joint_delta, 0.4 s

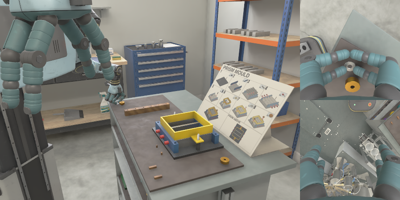R joints -43 132 60 104 -59 90 138, 427 -197 454, 0 0 -100, 0 100 0, 112, tips 19 -66 131, 19 66 131, -19 66 131, -19 -66 131. L joints -46 20 74 60 -134 71 -10, -146 656 4, -10 3 -99, 24 97 0, 0, tips 18 7 109, 19 -8 109, -19 -14 109, -19 14 109. Torso joints 887. Base. Camera 658 -402 539, -44 82 -37, 89 46 -3

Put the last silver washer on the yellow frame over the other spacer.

L493497503514502509505500t500499499i500502498m500503498r500496498 B500500500
